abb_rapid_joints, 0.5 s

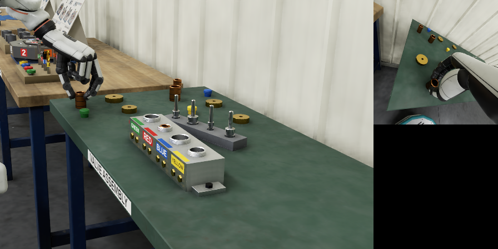R joints -16 -15 135 -62 59 73, 482 -1 896, 2 -2 -100, 69 -72 3, 23, tips 21 44 176, 34 89 178, 9 89 177, -14 57 83, -30 58 75. Torso joints 378. Base. Camera -371 -1202 1275, 71 64 -31, 68 -73 3
MoveAbsJ [-15.6,-15.3,134.6,-61.5,59.0,73.0], vmax, fine, tool0;
g_MoveTo 23.5;
Set_thumb [21.3,43.9,176.1];
Set_index [33.6,88.8,177.8];
Set_middle [8.9,88.7,177.1];
Set_ring [-13.8,57.3,82.8];
Set_little [-30.2,57.7,75.0];
Set_torso [377.9];
Set_base [0.0,0.0,0.0];

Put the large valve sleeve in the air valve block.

MoveAbsJ [-9.0,-19.8,133.8,-57.8,58.6,62.9], vmax, fine, tool0;
g_MoveTo 8.7;
Set_thumb [22.3,57.0,173.1];
Set_index [32.6,81.8,175.8];
Set_middle [8.9,83.9,175.3];
Set_ring [-14.9,60.9,79.6];
Set_little [-30.3,59.1,72.1];
